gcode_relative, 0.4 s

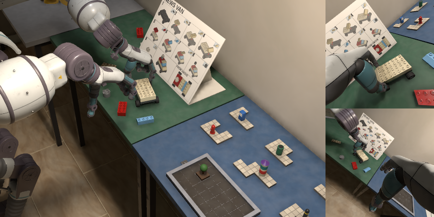R 342 -532 245, 0 0 -100, 100 0 0, 119, tips 21 -14 152, 30 130 154, 6 130 155. L 634 -317 57, -1 -2 -100, -92 40 0, 40, tips 21 -17 153, 21 -100 154, 9 -56 79. Camera -180 -1359 1103, 49 55 -67, 75 -66 2

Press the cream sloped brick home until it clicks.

T2 G91 G1 X20.5 Y-8.9 Z25.8 A0.7 B-0.3 C0.0 S57.8
T2 M100 (thumb) 0.0 13.1 0.1
T2 M100 (index) 0.0 -12.6 0.2
T2 M100 (middle) 0.0 2.8 9.7
